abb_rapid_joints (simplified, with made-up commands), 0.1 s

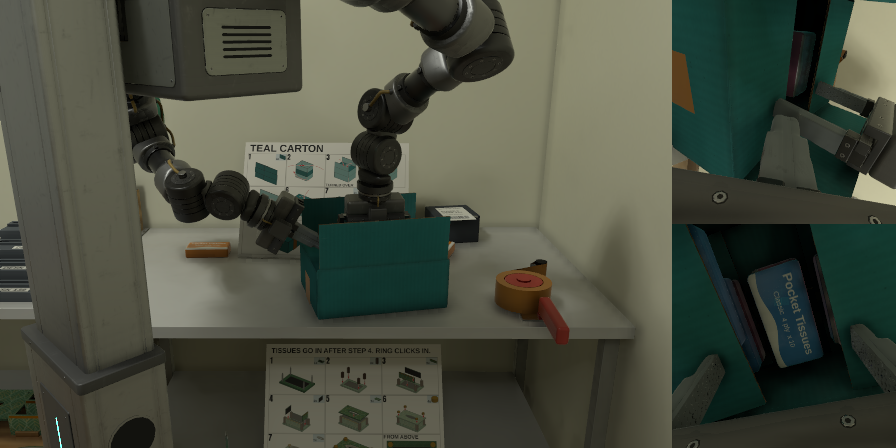R joints 74 0 -120 84 -53 -17 -60, 447 -12 108, 7 8 -99, 80 -60 0, 110. L joints 23 32 -104 111 48 -36 -68, 368 51 130, 68 -51 -52, 37 -37 85, 0. Torso joints 931. Base. Camera -384 -771 517, 66 69 -30, 72 -69 -1
T_ROB_R: MoveAbsJ [73.6,0.3,-119.9,84.0,-53.4,-16.5,-60.1], v10, fine, tool0;
T_ROB_R: g_MoveTo 109.9;
T_ROB_L: MoveAbsJ [23.5,32.0,-103.6,110.5,48.2,-35.9,-68.2], v10, fine, tool0;
T_ROB_L: g_MoveTo 0.0;
Set_torso [930.9];
Set_base [0.0,0.0,0.0];

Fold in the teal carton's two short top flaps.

T_ROB_R: MoveAbsJ [73.4,0.2,-119.9,83.3,-53.1,-16.1,-60.6], v30, fine, tool0;
T_ROB_R: g_MoveTo 109.7;
T_ROB_L: MoveAbsJ [33.9,39.5,-106.5,124.0,39.8,-45.7,-77.1], v600, fine, tool0;
T_ROB_L: g_MoveTo 0.4;
